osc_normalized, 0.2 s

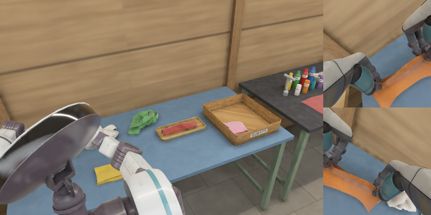R 978 40 924, -3 0 -100, 100 -7 -3, 0, tips 23 44 154, 32 65 155, 3 62 155. L 993 220 923, -1 -1 -100, -100 6 1, 0, tips 22 -41 154, 29 -60 154, 7 -62 154. Base. Camera -343 -73 1898, 78 -30 -55, -38 -92 -4

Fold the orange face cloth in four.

[-0.116, 0.003, 0.115, 0.002, 0.025, 0.019, 1.00, 0.000, 0.000, 0.000, 0.000, 0.000, 0.000, 0.000, 0.000, 0.000, -0.133, 0.000, 0.116, 0.003, 0.022, 0.028, 1.00, 0.000, 0.000, 0.000, 0.000, 0.000, 0.000, 0.000, 0.000, 0.000, 0.000, 0.000, 0.000]
